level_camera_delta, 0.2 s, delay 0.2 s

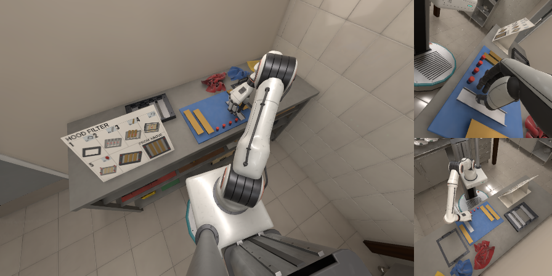R 206 734 632, 0 100 1, -88 0 -48, 13, tips 21 49 177, 34 84 178, 9 83 177, -14 57 94, -30 55 85. Base. Camera 1640, 0 87 50, 100 0 0

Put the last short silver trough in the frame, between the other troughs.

R499505500500500500499t500500500i500500500r500500500l500500500
